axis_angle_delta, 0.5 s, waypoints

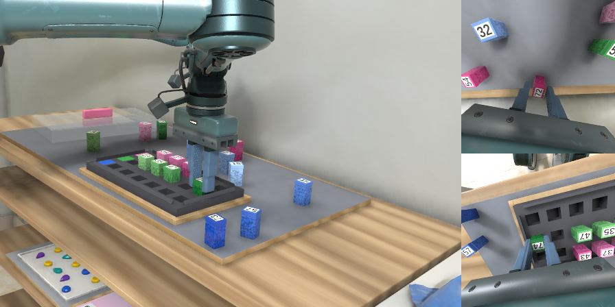R 459 -55 55, 0 0 -100, -25 97 0, 24. L 644 276 52, 15 -1 -99, 5 100 0, 31. Base. Camera 83 -792 358, 48 83 -29, 87 -49 6

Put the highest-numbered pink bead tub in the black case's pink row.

right position: 0.0 0.0 0.2; rotation: -0.68 0.51 -0.53 0.3; gripper: 3.4
left position: 0.0 0.0 0.0; gripper: 1.3
base: -0.1 0.0 0.0
